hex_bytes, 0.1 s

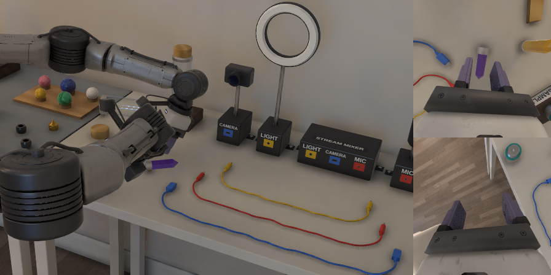R -159 637 1008, -49 77 40, 64 1 77, 74. L -72 751 1336, -40 91 -12, -28 1 96, 37. Base. Camera 828, 3 48 88, 100 -6 0

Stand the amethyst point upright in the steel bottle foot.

8118168D571E8C98D43677ED8078098008008009A1800800800
